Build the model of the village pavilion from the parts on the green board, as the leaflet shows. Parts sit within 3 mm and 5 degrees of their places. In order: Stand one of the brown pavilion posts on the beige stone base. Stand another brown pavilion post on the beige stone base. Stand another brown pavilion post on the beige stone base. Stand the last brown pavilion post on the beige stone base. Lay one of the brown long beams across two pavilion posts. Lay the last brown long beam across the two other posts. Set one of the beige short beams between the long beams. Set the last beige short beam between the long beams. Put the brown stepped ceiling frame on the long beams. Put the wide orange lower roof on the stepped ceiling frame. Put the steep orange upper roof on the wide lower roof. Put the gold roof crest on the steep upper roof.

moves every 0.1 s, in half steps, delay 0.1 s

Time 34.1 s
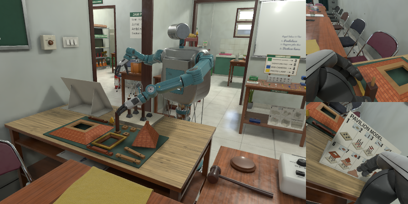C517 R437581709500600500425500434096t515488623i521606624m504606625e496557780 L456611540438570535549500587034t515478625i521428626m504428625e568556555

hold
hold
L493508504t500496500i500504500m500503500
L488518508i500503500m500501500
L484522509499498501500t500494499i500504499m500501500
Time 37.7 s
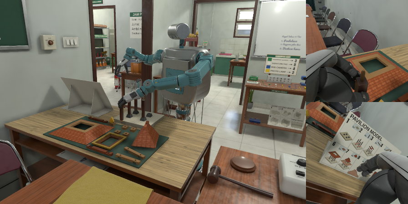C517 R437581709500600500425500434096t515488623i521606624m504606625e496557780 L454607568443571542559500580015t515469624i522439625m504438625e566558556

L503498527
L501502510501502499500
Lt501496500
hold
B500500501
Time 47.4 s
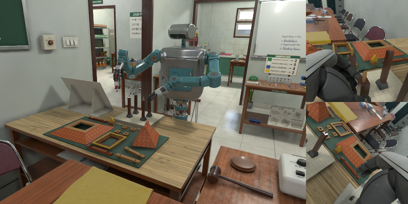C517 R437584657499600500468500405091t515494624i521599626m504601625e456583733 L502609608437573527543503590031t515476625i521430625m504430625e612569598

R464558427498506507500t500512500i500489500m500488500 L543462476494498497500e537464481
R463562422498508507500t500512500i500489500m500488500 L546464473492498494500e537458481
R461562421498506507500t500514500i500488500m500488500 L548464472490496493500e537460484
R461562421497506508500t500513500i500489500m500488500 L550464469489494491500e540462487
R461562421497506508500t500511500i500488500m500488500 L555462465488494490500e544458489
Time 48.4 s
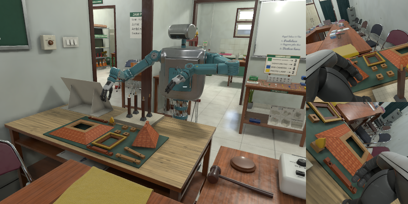C517 R418616616487599500458494410038t515520624i521572626m504573625e450584709 L534587589447584505535517592034t515478625i521429626m504429625e638547592

R463562420498506510500t500501500i500499500m500499500 L576448453483492488500e565452516
R464564421498506510500t500501500i500499500m500499500 L576448453485492487500
R470564427498504507500t501508499i500495499m500497500 L578448451485492487500
R478556447497504506500t500502500i500499500m500499500 L575448451482494487500
R487542468i500501500 L575448451482494487500
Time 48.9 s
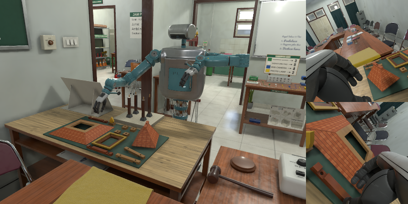C517 R409633596482598500454491412026t516527624i521566625m504568625e456589686 L555573576457590488531527591034t515478625i521429626m504429625e655535597

R495522486 L576448453483492488500e557474534
R499506496500500503500 L576448453483492488500e557474537
L576450453482492487500e554482537
L578450451482492487500e550490536
L577450450483492488500e540494537
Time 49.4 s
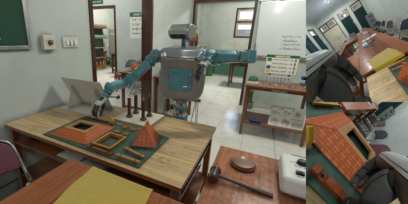C517 R407637593480598500453490412029t515525624i521569625m504569625e458589681 L577559563469591471529538588034t515478625i521429626m504429625e671529607

L575448451483492488500e539494535
L576450453483492488500
L572452454483492488500
L558462462486494491500
L539472474489494494500
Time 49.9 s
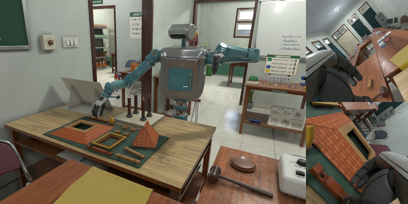C517 R408637593479598499453490412029t515525624i521569625m504569625e458589681 L597546550482588456528548583034t515478625i521429626m504429625e681528616

L519486488
hold
hold
L500502500
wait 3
L500502500
hold
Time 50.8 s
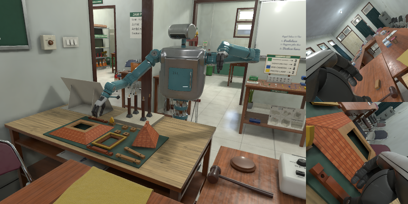C517 R408637593480598500453490412029t515525624i521569625m504569625e458589681 L601544548484586452527550582034t515478625i521429626m504429625e683529618

hold
R499516499i500499500m500499500
R499532499t500502500
R499538501499500499500t500505499i500497499
R499534501t500501500i500499500
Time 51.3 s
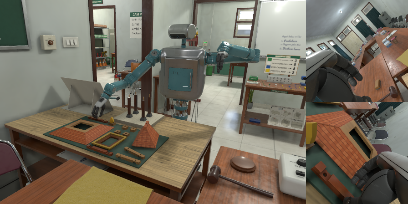C517 R407640593480598499453490412028t515526624i521568625m504569625e459589680 L601544548484586452527550582034t515478625i521429626m504429625e683529618

R500522500t500504499i500497499m500498499
Rt500499500i500501500m500499500
Rt501503500i500499500m500499500
Rt501502500
hold
Rt501503500i500498500m500499500
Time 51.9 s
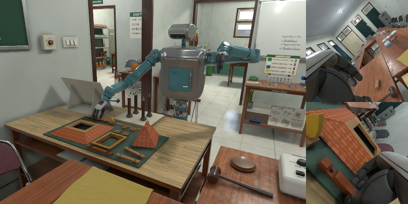C517 R407644593480598499453489412023t515529624i521566625m504567625e460589679 L601544548484586452527550582034t515478625i521429626m504429625e683529618

hold
Rt501503500m500498500
Rt501503500i500499500
Rt501504500i500499500m500498500
Ri500498500
Rt501504499m500498500
Ri500498500
R499504501t501504499m500498500
R499492501i500498499
R500480500
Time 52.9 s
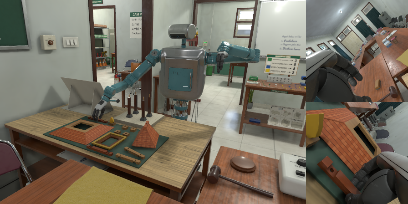C517 R407644593480598499453489412016t515532624i521563625m504564625e460589679 L601544548484586452527550582034t515478625i521429626m504429625e683529618

R500472500t500502500
R501472501i500499500
R500482500
hold
Ri500498500
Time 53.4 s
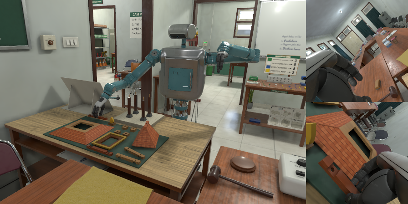C517 R407639593480598499453489412016t515532624i521563625m504563625e459589680 L601544548484586452527550582034t515478625i521429626m504429625e683529618

hold
R500496500
R501476501
R504454502
R514428500
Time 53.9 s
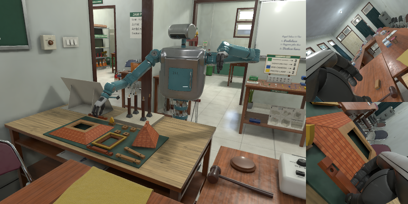C517 R407637593480598499453489412016t515532624i521563625m504563625e458589681 L601544548484586452527550582034t515478625i521429626m504429625e683529618

R528410498
R544406500 L500500500
R559412502503500500500t500504499i500498499m500498499
R572424504i500497499
R582434503
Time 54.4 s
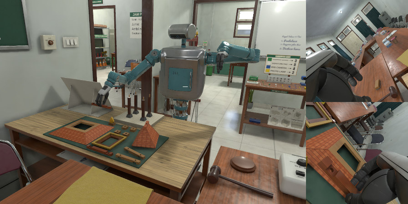C517 R417615594480598499453489412016t515532624i521563625m504563625e455586684 L601544548484586452527550582034t515478625i521429626m504429625e683529618

R589444501
R595450502501498499500
R598456502503498500500
R600458502
R600460502504500499500
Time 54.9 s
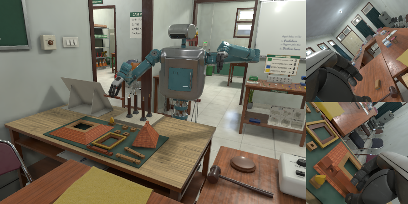C517 R440600595479598500454490412015t515532624i521562625m504563625e458588681 L601544548484586452527550582034t515478625i521429626m504429625e683529618

R600460502
R600460502
R600464502501498499500
R592484501
R575506501503498500500
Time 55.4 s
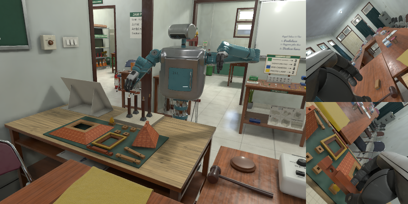C517 R467589596479598501454491411015t515532624i521562625m504563625e465589670 L601544548484586452527550582034t515478625i521429626m504429625e683529618

R542528501
R514538500
R501528501i500498500
R500510500t499503499i500499500m500499500
hold
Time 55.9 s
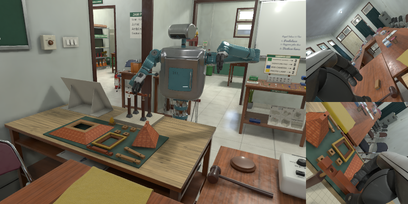C517 R477595597479598502455492411015t515532624i521562625m504563625e470592669 L601544548484586452527550582034t515478625i521429626m504429625e683529618

hold
R499500499500502497500t500503499
R497502500499502496500
R497502500497502494500
R497502500497502494500e494500503
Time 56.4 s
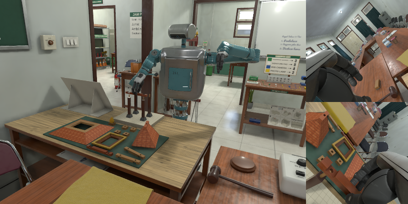C517 R477595597481598502454493411015t514532624i521562625m504563625e470592669 L601544548484586452527550582034t515478625i521429626m504429625e683529618

R500504500
R500506500
R500510500
R500512500
R500508500
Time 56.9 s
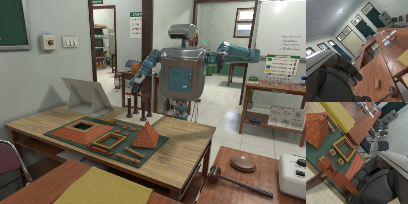C517 R477596597484599501453493412015t514532624i521562625m504563625e469593670 L601544548484586452527550582034t515478625i521429626m504429625e683529618

hold
hold
R503506500498502504500
R503512500497504506500
R501514501497502506500
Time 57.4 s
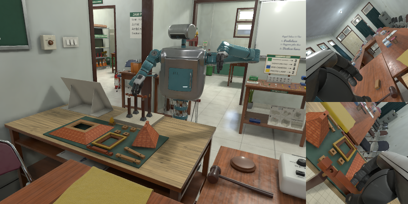C517 R477598597482598501453492412015t514532624i521563625m504563625e470594671 L601544548484586452527550582034t515478625i521429626m504429625e683529618

R500514500
R500516500
R500514500
R500508500
Rt501503499i499498499m500498499
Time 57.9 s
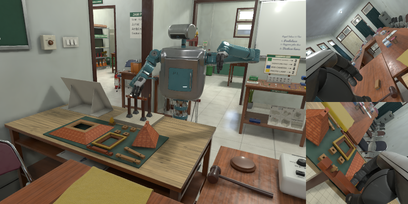C517 R477602597480598500452490413015t514532624i521563625m504563625e470595673 L601544548484586452527550582034t515478625i521429626m504429625e683529618

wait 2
Rt501502500i500499500m500499500
Rt500501500
Rt500499500i500501500m500501500
Rt500499500i500501500m500502500
Rt500498500i500503500m500503500
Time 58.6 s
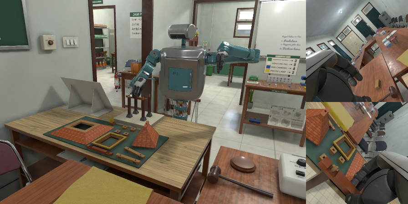C517 R477602597480598500452490413016t515532624i521563625m504563625e470596673 L601544548484586452527550582034t515478625i521429626m504429625e683529618

Rt500497500i500503500m500503500
Rt500496500i500503500m500504500
Rt500496500i500503500
hold
Rt501498500
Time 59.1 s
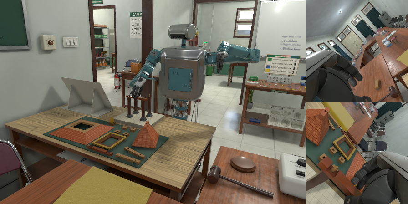C517 R477602597480598500452490413025t514527624i521567625m504568625e470596673 L601544548484586452527550582034t515478625i521429626m504429625e683529618

hold
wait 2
Re470476500
Re443452501
Re438440501
R500500500e445438500
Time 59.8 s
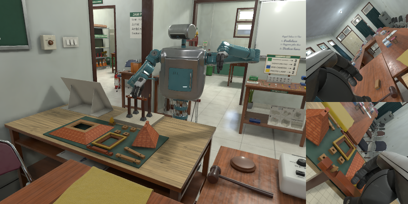C517 R477602597480598499452490413027t515526624i521568625m504568625e464591673 L601544548484586452527550582034t515478625i521429626m504429625e683529618

Re451436497
Re455436496
Re461434496
Re468434495
Re472434493
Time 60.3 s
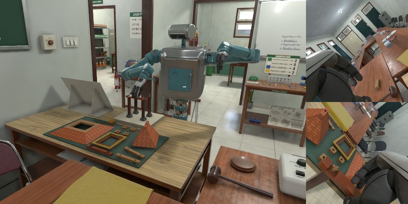C517 R477602597480598500452490413027t515526624i521568625m504568625e451574672 L601544548484586452527550582034t515478625i521429626m504429625e683529618

Re476434492
Re480434491
Re486436491
Re492454494
hold
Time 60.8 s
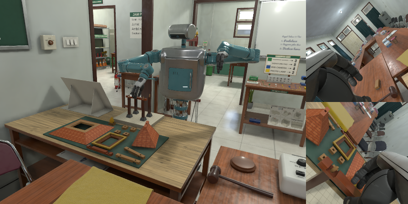C517 R477602597480598499452490413027t515526624i521568625m504568625e446556670 L601544548484586452527550582034t515478625i521429626m504429625e683529618

hold
R500500500
hold
R500496500t500499500i500501500
R500480500
R497462500
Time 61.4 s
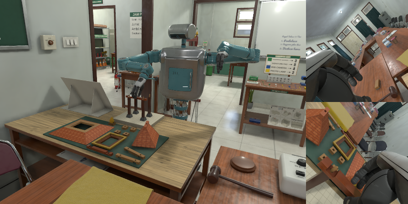C517 R477602597480598500452490413028t515526624i521568625m504568625e445554670 L601544548484586452527550582034t515478625i521429626m504429625e683529618

R480460494499504499500
R461468487499508496500
R437480480499510496500
R422488475496512496500
R409494476496516496500e488488522
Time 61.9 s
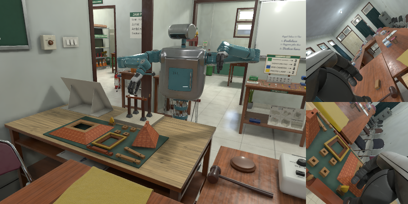C517 R469593594482598500448490415029t515525624i521569625m504568625e443550672 L601544548484586452527550582034t515478625i521429626m504429625e683529618

R400494479495518494500
R394494484495516494500
R393496491496516496500
R390496499496516496500
R392496505494516497500
